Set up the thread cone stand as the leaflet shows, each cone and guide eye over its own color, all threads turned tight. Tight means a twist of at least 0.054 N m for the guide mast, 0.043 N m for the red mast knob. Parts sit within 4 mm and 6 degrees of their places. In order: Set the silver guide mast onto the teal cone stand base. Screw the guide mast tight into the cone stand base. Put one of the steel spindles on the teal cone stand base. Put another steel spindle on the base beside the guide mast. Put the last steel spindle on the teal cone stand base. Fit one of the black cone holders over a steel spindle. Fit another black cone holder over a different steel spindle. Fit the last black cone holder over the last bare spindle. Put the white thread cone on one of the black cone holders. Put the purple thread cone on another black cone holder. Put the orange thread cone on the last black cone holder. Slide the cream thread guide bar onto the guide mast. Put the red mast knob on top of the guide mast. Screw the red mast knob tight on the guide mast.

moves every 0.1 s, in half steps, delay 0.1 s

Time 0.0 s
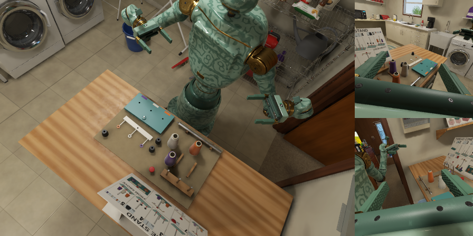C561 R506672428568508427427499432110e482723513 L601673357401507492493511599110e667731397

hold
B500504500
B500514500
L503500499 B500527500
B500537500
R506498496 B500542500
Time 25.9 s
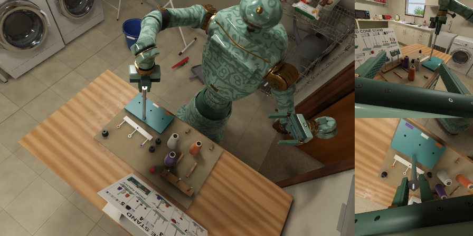C561 R491682375501600500600499504021e500648443 L621673336401507492493511599110e687731376

R501498503500604500500
R501498503500584500500
R501498503500556500500
R501498503498522499500
hold
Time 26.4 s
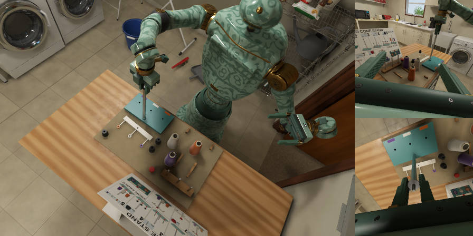C561 R491682375501600501576500436021e500650442 L621673336401507492493511599110e687731376

hold
R501498503500500500510
hold
hold
hold
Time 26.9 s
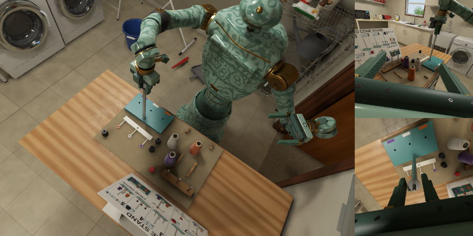C561 R491682375501600500575500434031e500651442 L621673336401507492493511599110e687731376

R500500500500492500500
R502500501500466500500
R502498501500438500500
R500498500500412500500e502494501
R500498500500394500500
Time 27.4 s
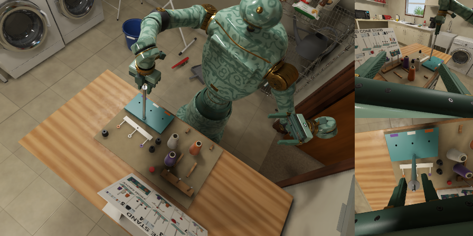C561 R491682375501600500592499461031e500650443 L621673336401507492493511599110e687731376

R500500500500384500500
R499498502500384500500
R499498502500384500500
R500498500500384500500
R502498501500386500500
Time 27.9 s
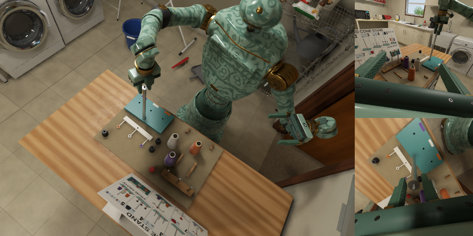C561 R491682375501600500578499563031e501646443 L621673336401507492493511599110e687731376

R502498501500384500500
R499498502500386500500
R500500500500384500500
R500498500500384500500
R500498500500384500500e500500504
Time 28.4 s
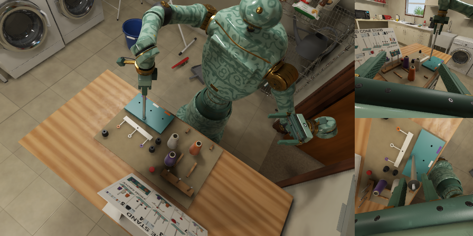C561 R491682375501600501481500598031e502643444 L621673336401507492493511599110e687731376

R499498502498384499500
R499500502498384499500
R500500500500384500500
R502498501499384502500
R502498501499386502500
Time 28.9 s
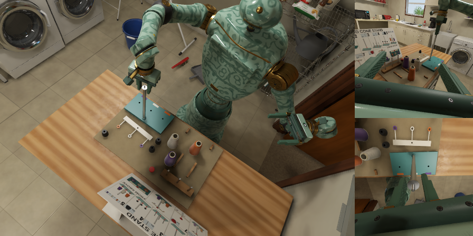C561 R491682375501600500404501528031e502642444 L621673336401507492493511599110e687731376

R499498502500384500500
R500498500500384500500
R500498500500386500500
R502498501500386500500
R501500503500388500500
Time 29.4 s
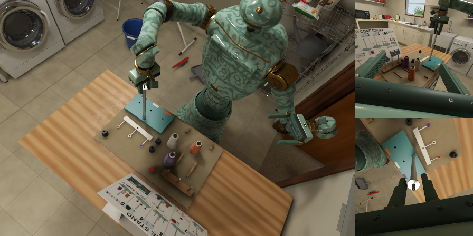C561 R491682375501600500430500429031e503639445 L621673336401507492493511599110e687731376

R499500502500404500500
R499498502500428500483
R502498501500462500500
hold
R502498501500498500500
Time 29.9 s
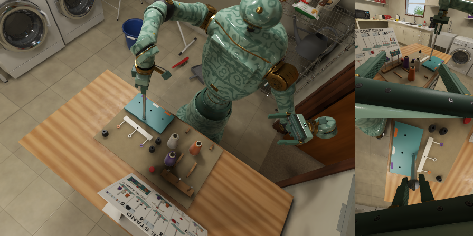C561 R491682375501600500488500401021e503638445 L621673336401507492493511599110e687731376

R502498501500506500500
R502498501500532500490
R502498501500562500500
R502498501500590500500
R502498501500608500500
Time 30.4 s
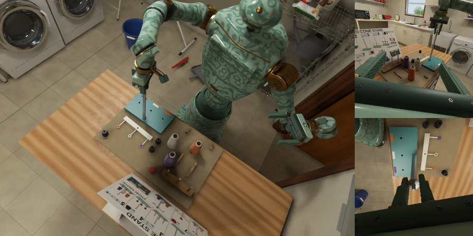C561 R491682375501600500465500406021e503638445 L621673336401507492493511599110e687731376

R502498501500614500500e495512496
R502498501500614500500
R500498500500614500500
R500498500498616499500
R500498500498616499500
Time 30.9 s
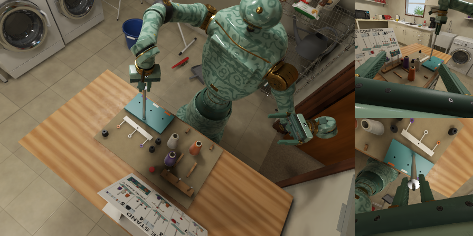C561 R491682375501600500402501482021e502641445 L621673336401507492493511599110e687731376

R500498500500616500500
R500498500500616500500
R500498500500616500500
R500498500500616500500
R500498500498614499500
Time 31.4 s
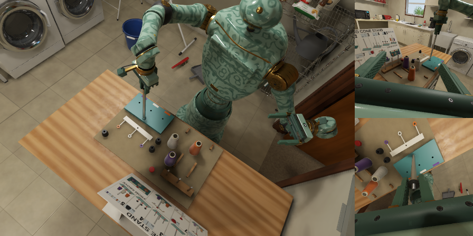C561 R492682375501600500448500585021e502642444 L621673336401507492493511599110e687731376

R499498502498614499500
R499498502500616500500
R499498502500616500500e496514494
R499498502500616500500
R499498502500614500500
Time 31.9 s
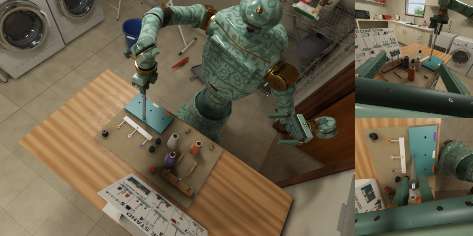C561 R492682375501600500551499586021e501645444 L621673336401507492493511599110e687731376

R499498502500614500500
R499498502500616500500
R501498503500616500500
R501498503500618500500
R501498503500612500500
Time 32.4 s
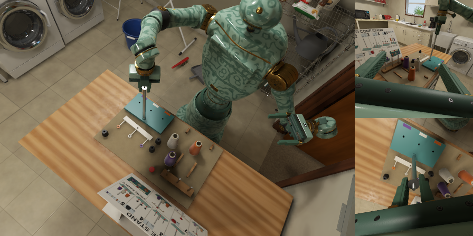C561 R491682375501600500600499495021e501648443 L621673336401507492493511599110e687731376

R501498503500592500500
R501498503500570500500
R501498503500538500500
hold
hold
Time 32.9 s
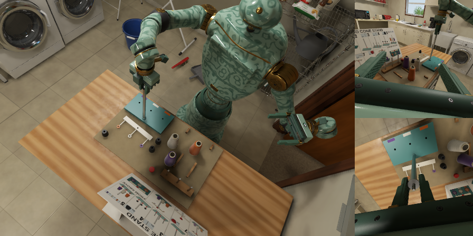C561 R491682375501600500577499436021e500650442 L621673336401507492493511599110e687731376

R501498503500500500510
hold
hold
R502500501500482500500
R500500500498454499500e497504501
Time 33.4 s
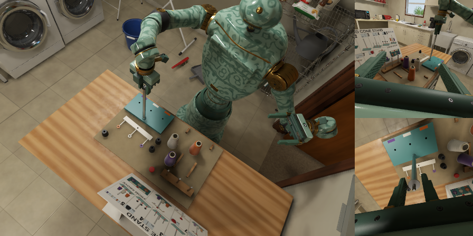C561 R491682375501600500578499437031e500650442 L621673336401507492493511599110e687731376

R499498502498424499500
R499500502500400500500
R502500501499388502500
R502498501499386502500
R500498500500384500500
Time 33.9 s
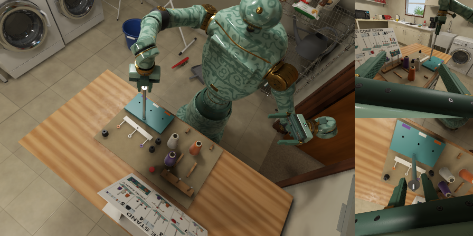C561 R491682375501600500599499516031e500648443 L621673336401507492493511599110e687731376

R500498500500386500500
R502498501500384500500
R501498503500384500500
R499498502500384500500
R500500500500386500500
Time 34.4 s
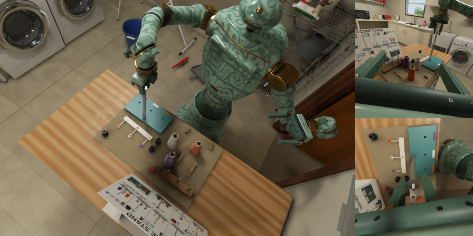C561 R491682375501600500532499595031e501645444 L621673336401507492493511599110e687731376

R500500500500386500500
R500498500500384500500
R500498500500386500500
R499498502500386500500
R499500502498386499500e496500505
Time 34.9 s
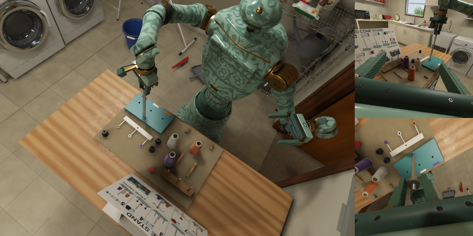C561 R491682375501600501432500573031e502642444 L621673336401507492493511599110e687731376

R502500501498384499500
R502500501500382500500
R500498500500384500500
R500498500500386500500
R499498502500386500500
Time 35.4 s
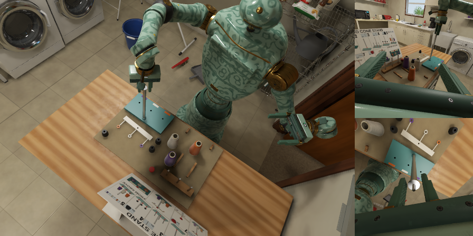C561 R491682375501600500403501474031e503640445 L621673336401507492493511599110e687731376

R499498502500384500500
R502500501500384500500
R502500501500396500500
R500498500500416500484
R499498502500446500500
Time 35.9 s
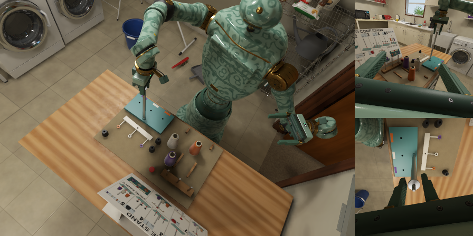C561 R491682375501600500472500404031e503639445 L621673336401507492493511599110e687731376

R499498502500476500500
hold
hold
R502500501500520500492
R502500501500548500500
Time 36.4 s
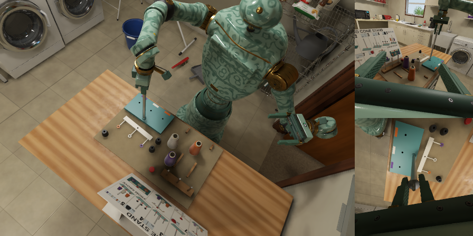C561 R491682375501600500487500401021e504638445 L621673336401507492493511599110e687731376

R500500500500576500500
R499500502500600500500
R501500503500612500500e493512502
R500500500500614500500
R500500500500616500500
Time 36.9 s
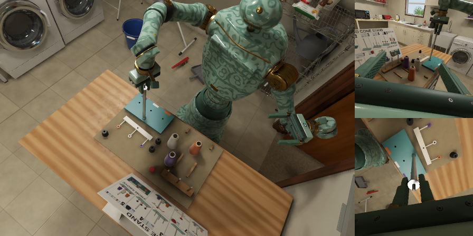C561 R491682375501600500418501443021e503639445 L621673336401507492493511599110e687731376

R502500501500616500500
R499500502500614500500
R499500502500614500500
R500500500500616500500
R500500500500614500500
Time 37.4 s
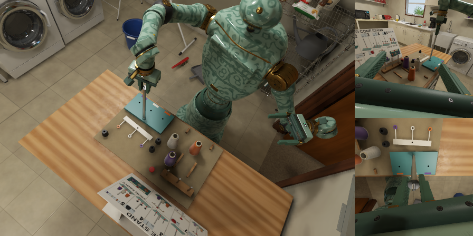C561 R491682375501600501411501546021e502641444 L621673336401507492493511599110e687731376

R500500500499614502500
R499500502500614500500
R499500502500616500500
R500500500500616500500e495516496
R499500502500616500500
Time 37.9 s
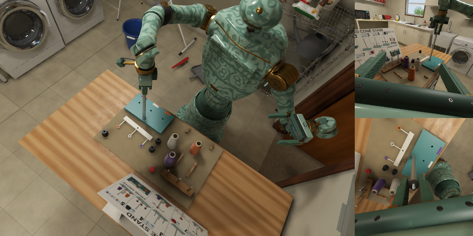C561 R491682375501600500500500600021e502643444 L621673336401507492493511599110e687731376

R501500503500614500500
R500500500500616500500
R500500500500616500500
R501500503500616500500
R501500503500616500500
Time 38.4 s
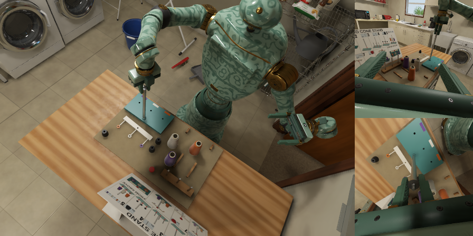C561 R491682375501600500588499547021e501646443 L621673336401507492493511599110e687731376

R501502503500614500500
R501502503500614500500
R501502503500602500500
R502502501500586500500
R502502501500556500500
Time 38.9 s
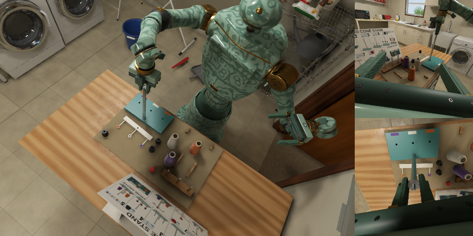C561 R491682375501600500587499450021e500649443 L621673336401507492493511599110e687731376

hold
R501502503500504500500
hold
R499498502500500500500
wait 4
R502498501500500500510
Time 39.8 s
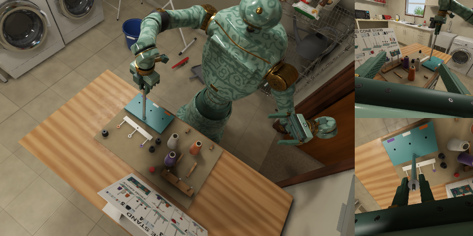C561 R491682375501600500576499435021e500650443 L621673336401507492493511599110e687731376

hold
hold
hold
R499500502500486500500
R499502502500458500500
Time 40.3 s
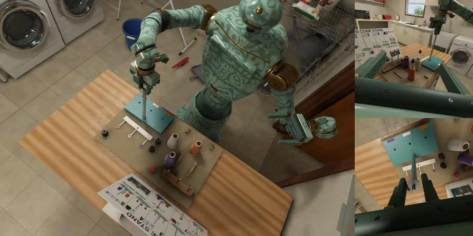C561 R491682375501600500577499436031e500650443 L621673336401507492493511599110e687731376

R502502501500428500500
R502500501500404500500
R500498500500392500500
R499498502500386500500
R502498501500384500500
